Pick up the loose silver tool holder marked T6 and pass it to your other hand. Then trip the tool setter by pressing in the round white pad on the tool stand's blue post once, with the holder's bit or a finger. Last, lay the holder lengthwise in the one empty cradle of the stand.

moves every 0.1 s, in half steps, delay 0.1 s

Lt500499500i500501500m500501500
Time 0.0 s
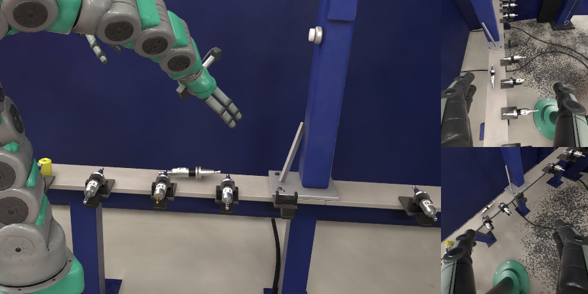C524 R500599533530570565577522440126t500425646i512574647m488574647e429531454 L424599642569572493485505401126t500575645i512426647m488426647e331531606

L508512503500500502500t500494500i500506500m500506500
L521530508503498506500t500488500i500512500m500512500
L537550516505494513500t500489500i500511500m500511500
L550566525508492517500t500491500i500511500m500511500
L557576528510492517500t500493500i500511500m500511500
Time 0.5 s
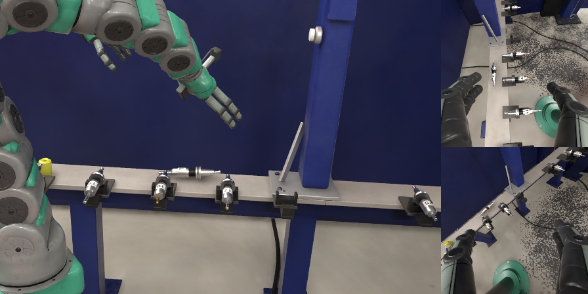C524 R500599533530570564577522440126t500425646i512574647m488574647e429531454 L429608645564576496487506401107t500563646i512438647m488438647e338531608

L561580528510490517500t500494500i500511500m500511500
L561582530510490519500t500494500i500510500m500510500
L561580532512490519500t500494500i500504500m500504500
L561582530510490519500t500493500i500503500m500503500
L561582528510490519500t500501500i500503500m500503500
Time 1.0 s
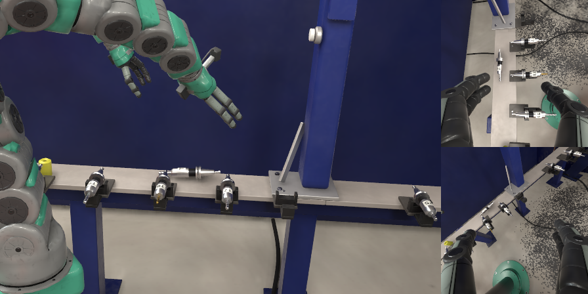C524 R500599533531570564577522440126t500425646i512574647m488574647e428531454 L445630653549587506492512401085t500553646i512451647m488451647e367534614

L563582529512490519500t500490500i500513499m500513499
L561582528512492517500t500498500i500501500m500501500
L561584530512492517500t500493500i500503500m500503500
L563580533512490517500t500501499i500494500m500494500
L563584531512490519500i500496500m500496500
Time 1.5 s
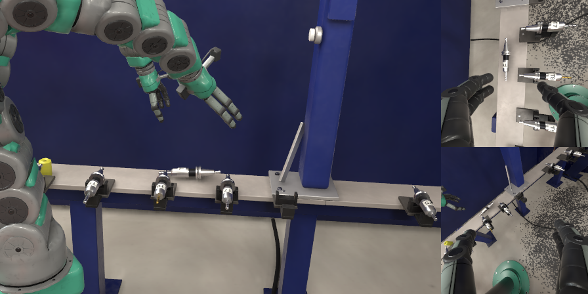C524 R500599533531570564577522440126t500425646i512574647m488574647e428531454 L462653662531593517497519402073t500547646i512457647m488457647e402546616

L563582529512490519500
L563582529510492517500
L561586530510492517500
L555588532511492515500
L549592531509494511500
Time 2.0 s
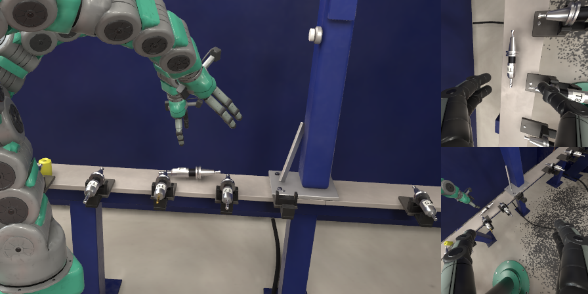C524 R500599533531570564577522440126t500425646i512574647m488574647e428531454 L478676670511596527501527404078t500548645i512453647m488453647e432569615

L541594532507496507500
L531592531506496505500
L519580528504498502500
L510562521
L504536517
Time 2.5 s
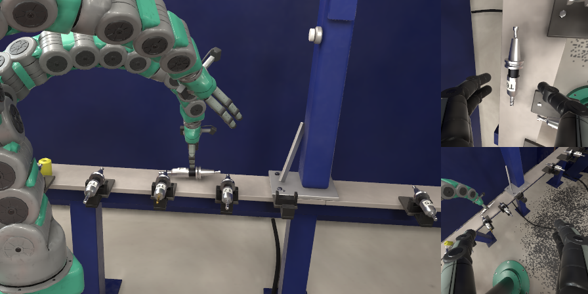C524 R500599533530570565577522440126t500425646i512574647m488574647e429531454 L486700678502595531502531405078t500548645i512453647m488453647e443595625

hold
L500500502
hold
Lt500499500
R499506510500500502500t500506500i500494500m500494500 L500510504t500494500i500505500m500505500
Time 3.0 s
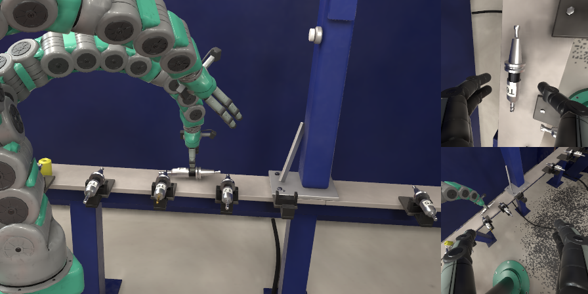C524 R500599533530570565577522440126t500425646i512574647m488574647e429531454 L487703679504595532502532405078t500548645i512453647m488453647e443599627

R499514526499498506500t500512500i500489500m500489500 L499528510
R499524546501496510500t500511500i500489500m500489500 L500546516
R500532562501494514500t500509499i500490499m500490499 L500556520t500495500i500505500m500505500
R500538574500494516500t500507500i500489500m500489500 L498554518t500495500i500505500m500505500
R500544580500494518500t500506500i500489500m500489500 L499542514t500495500i500505500m500505500
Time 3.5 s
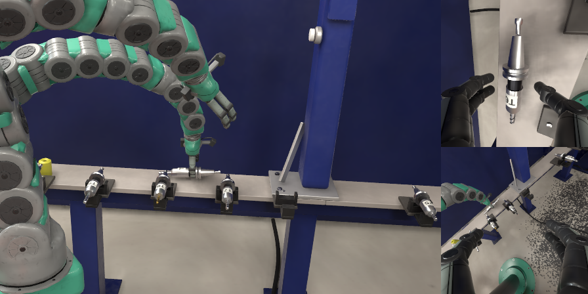C524 R500605544522573565577529443103t500439646i512559647m488559647e437531460 L487714683503595532502532405064t500541645i512459647m488459647e444606632

R498544580500494518500t500506500i500488500m500488500 L499524508t500495500i500505500m500505500
R500542580500494518500t500506500i500489500m500489500 L500512502t500495500i500505500m500505500
R502542581502494518500t500507500i500496500m500496500 Lt500495500i500505500m500505500
R502542581502494518500t500508500i500495500m500495500 L500502502t500495500i500505500m500505500
R500544582500494518500t500509500i500497500m500497500 L500504502t500495500i500505500m500505500
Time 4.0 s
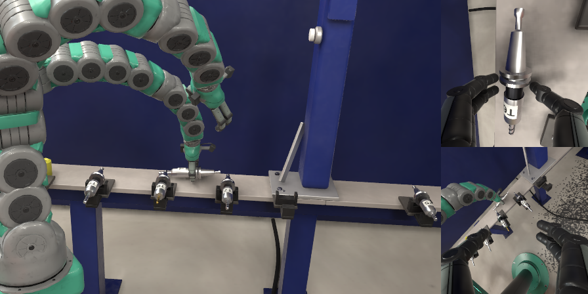C524 R499617567504575566574543447079t500449646i512545647m488545647e457535478 L487718684504595532502532405050t500533645i512466647m488466647e444611635

R500544582500494518500t500501500i500496500m500496500 Lt500495500i500505500m500505500
R502542583502494516500t500511499i500487499m500487499 L500502500t500495500i500505500m500505500
R502542581502496516500t500502500i500499500m500499500 L500502500t500495500i500500499m500506500
R502544581502496518500t500504500i500499500m500499500 Lt500495500m500506499
R502542581502496518500t500498500i500506500m500506500 L502502500t500495500m500506500
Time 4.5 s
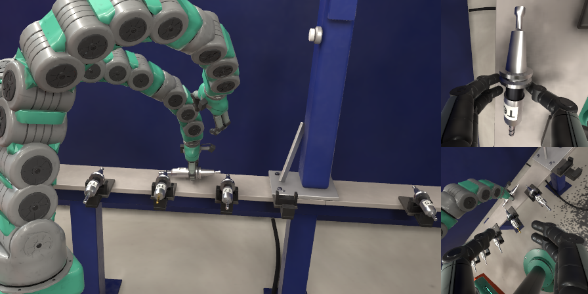C524 R498629589486575565568555451062t500458646i512537647m488537647e474543498 L487719685504595532502532405037t500526645i512469647m488474647e444612635

R500544582502494518500 Lt500495500m500505500
R502544583502494516500 Lt500496500i500500501m500505500
R502544581502496516500 Lt500495499i500504500m500504499
R502544581502496518500 Lt500485495i500512498m500512496
R502542579502496516500 Lt500476489i500520495m500519493
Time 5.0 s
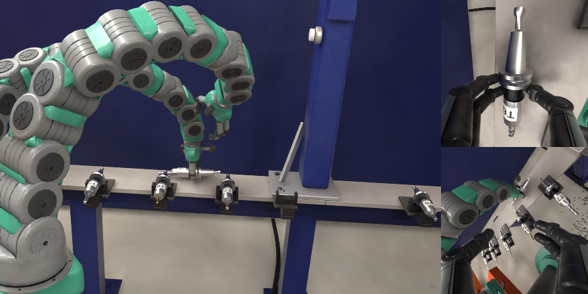C524 R498641612469571564560566456068t500457646i512542646m488542646e488557521 L487719685504595532502532405031t500522646i512469647m488478647e444612636

R504540575502496516500 Lt500474487i500521494m500521492
R502534562501496514500 Lt500472486i500523493m500522491
R503524547501498508500 Lt500473487
R501516528501500506500 Lt500476489i500521494m500520493
Lt500480491i500518495m500517494
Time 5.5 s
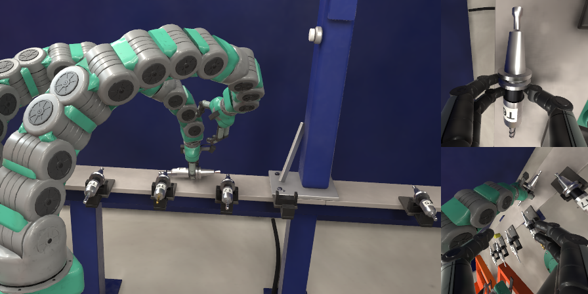C524 R497650629457566562553574458068t500457646i512542646m488542646e495572541 L487719685504595532502532405027t500520645i512470646m488480646e444612636

hold
L500498500
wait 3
L500496500
hold
hold
L500494500
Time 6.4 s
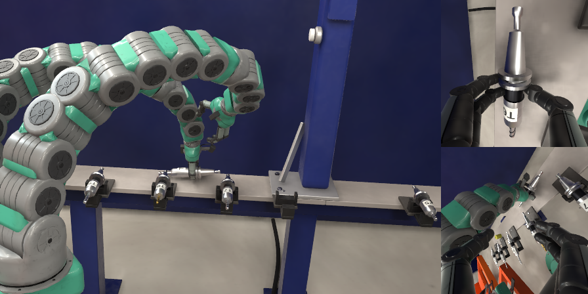C524 R498650629457565562552574458068t500457646i512542646m488542646e495573541 L487719685504595532502532405028t500520645i512470646m488480646e444612636

R499504506 L500480500
R499506512 L500460500498500500500
R500508516 L500436498494496497500
R500512518 L502418498490492497500t500476489i500520494m500519493
R498514524 L504426498483486494500t500474488i500522494m500521492
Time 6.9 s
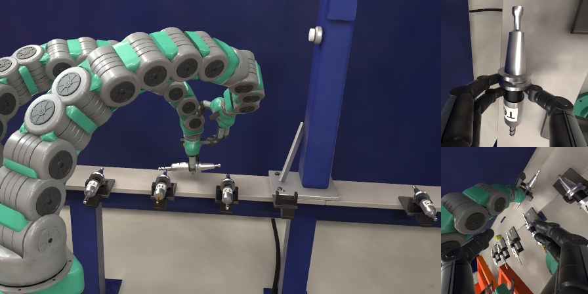C524 R498651631457565562552574458068t500457646i512542646m488542646e495574544 L487711685505595530504530405028t500520645i512471646m488480646e443606635

R497514528 L504448498475482491500t500471486i500525493m500523491
R499516532 L504466500471480491500
R500516536 L506474501471480489500
R500518538 L506476501473480489500i500524492
R498522536 L504478498473480491500
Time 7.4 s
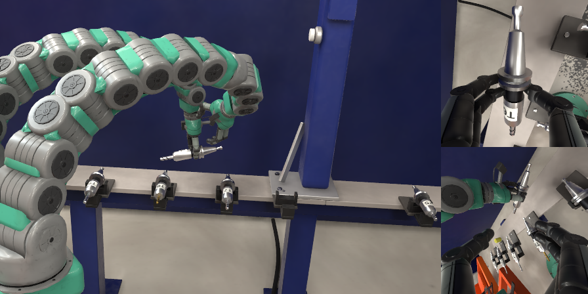C524 R497656640457566562552574458068t500457646i512542646m488542646e495579552 L488698684510599510521508403027t500520645i512471646m488480646e438596644

R498522536 L506476501473480489500
R498518536 L506474503471480489500
R498518536 L506474503473480489500
R498520536 L504476500473480489500
R498522538 L504478498471480489500
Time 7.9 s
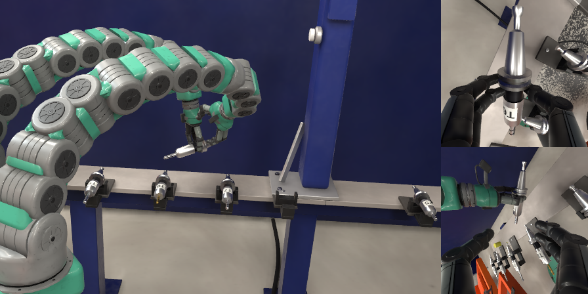C524 R497661650457566562552574458068t500457646i512542646m488542646e493587561 L490692684519597488538481410027t500520645i512471646m488480646e432596656

R500518538 L504478500471480489500
R500518536 L502478502473480489500
R499522534 L504478500473480489500
R499518532 L506478501473480489500
R499512530 L504476500473480489500
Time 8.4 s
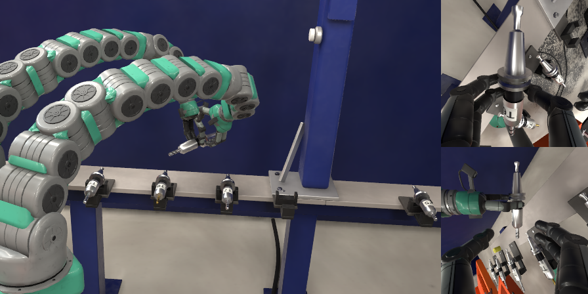C524 R497667660457566562552574458068t500457646i512542646m488542646e492595570 L491687683533589468551455427027t500519645i512470646m488480647e426598665

R500512524 L502476500473480489500
R498512518 L502478498475482491500
R501508514 L502482500481486492500
R501504512 L504488500486490495500i500525492m500524489
R501502506 L502492502492494497500
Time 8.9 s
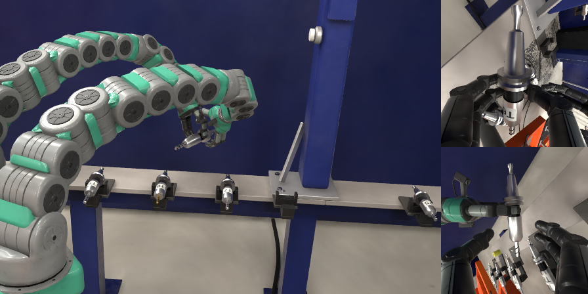C524 R497670666457566562552574458068t500457646i512542646m488542646e491601576 L492681682548576456557436449027t500519645i512470646m488480647e419601671

hold
hold
hold
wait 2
L498500500
hold
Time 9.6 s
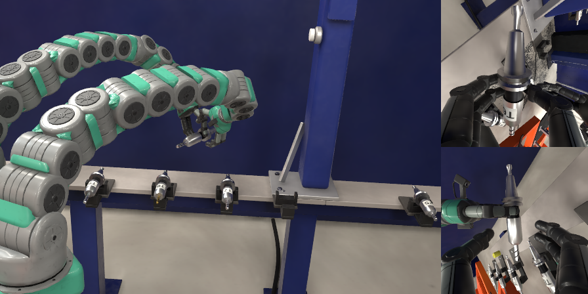C524 R497670667457565562552574458068t500457646i512542646m488542646e491602576 L493680682550574455557433452027t500519645i512470646m488480646e419601672

hold
hold
R491512513502498498500t500505500i500495500m500495500
R481526526504496496500
R474538538t500505500i500495500m500495500
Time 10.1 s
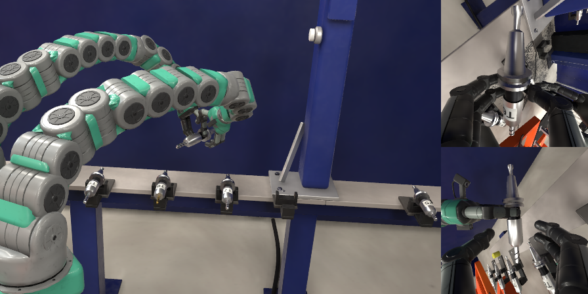C524 R495672669457565563553574459064t500459646i512540646m488540646e491603577 L493681682550574455557433452027t500519645i512470646m488480646e419601672

R472544541t500505500i500495500m500495500
R476538534t500505500i500495500m500495500
R483524524502500498500t500505500i500495500m500495500
R493512513t500505500i500495500m500495500
Rt500505500i500495500m500495500
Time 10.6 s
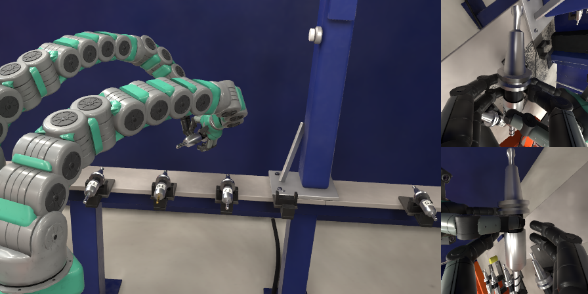C524 R490681677457565563555574461049t500466646i512533647m488533647e487612585 L493681682550574455557433452027t500519645i512470646m488480646e419601672

Rt500505500i500495500m500495500
Rt500505500i500495500m500495500
Rt500505500i500495500m500495500
Rt500505500i500495500m500495500
Rt500505500i500495500m500495500
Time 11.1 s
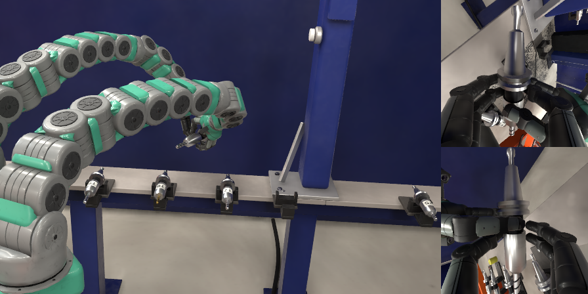C524 R490681677457565563555574461035t500474646i512525647m488525647e486612585 L493681682550574455557433452027t500519645i512470646m488480646e419601672

Rt500501500i500495500m500495500
Ri500495500m500500499
Rt500506498i500497499m500496499
Rt500519493i500489496m500488496
Rt500529487i500481492m500479493
Rt500531485i500478491m500476491
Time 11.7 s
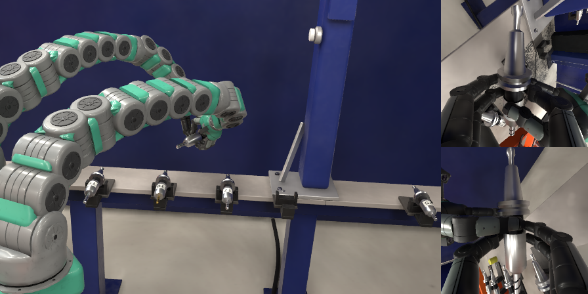C524 R490681678457565563555574461027t500477645i512521646m488522646e486612585 L493681682550574455557433452027t500519645i512470646m488480646e419601672

Ri500478491
Rt500529486
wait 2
L500500502t500485495i500513497m500513496
L498498502t500499500i500501500m500501500
Lt500501500i500499500m500499500
Lt500501499i500499500m500498500
Lt500501499i500499500m500498499
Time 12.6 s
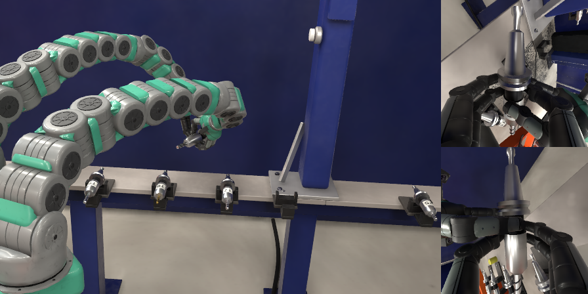C524 R490681678457565563555574461026t500478645i512521646m488522646e486612585 L493681682550574455557433452031t500521646i512469647m488478647e419601672

Lt500502500i500498500m500498500
Lt500511500i500492500m500489500
L498496502t500517500i500485499m500484499
L489482511t500514500i500489500m500487500
R502496498 L478464522t500507500i500496500m500493500
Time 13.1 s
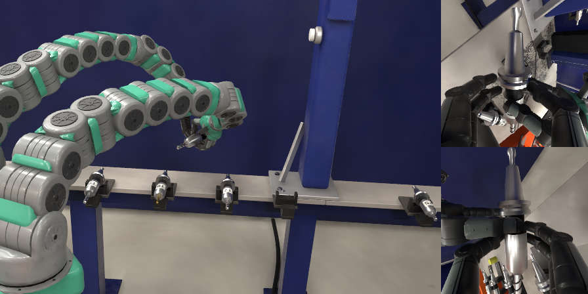C524 R490681677457565563555574461026t500479644i512521646m488523646e486613585 L492680682550574455557433452050t500532645i512461647m488468647e418601672

R511498491499498494500t500527487i500476490m500475490 L469442531500498498500i500502500m500498500
R522500480495494487500e500494496 L471424531500496496500i500505500
R535502469492490481500 L498414518501490488500i500505500
R544504462491488475500 L532412501502484480500i500504500
R551508455489486471500 L554412487504482478500i500503500
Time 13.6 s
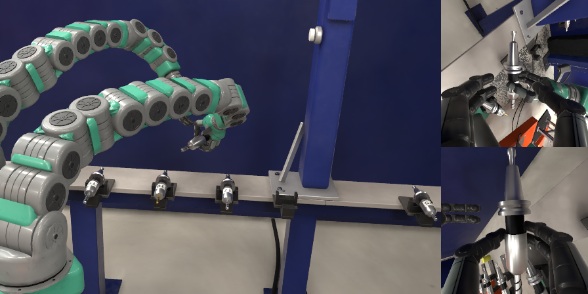C524 R494682674460570559562568461026t500479644i512521646m488522646e487611584 L487663689555572458556431454061t500539645i512459647m488462647e411591673

R549506455489484471500 L562418480504480476500
R549506455489486471500 L565422478505478474500
R549506457489486471500 L565422478504478476500
R549504457489486471500 L567422479504478476500
R553504455489486469500 L567418477505478474500
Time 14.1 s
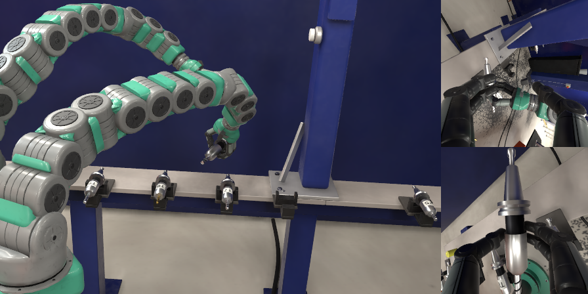C524 R508685661474585547583544466026t500479644i512521646m488522646e489605582 L505640685576559474548421461060t500539645i512462647m488462646e410576661

R551506455489486469500 L567422477505478474500
R551506457489486471500 L567422479504478476500
R551506455489486471500 L567422479504478476500
R549506455489486471500 L567422477507476475500e522476446
R551504455489486469500 L569422477507476475500e526480446
